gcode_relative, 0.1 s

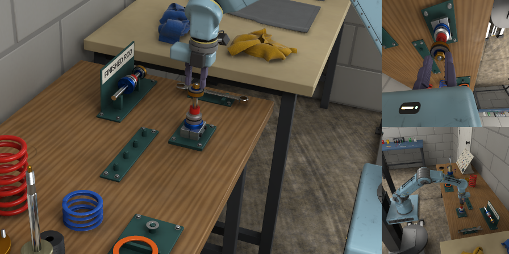R 599 -112 158, 0 -1 -100, -100 3 0, 26. Camera 197 1211 860, 26 -82 -51, -94 -33 6

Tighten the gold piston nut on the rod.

G91 G1 X0.2 Y-1.1 Z0.1 A-0.1 B-0.1 C11.5 S26.1
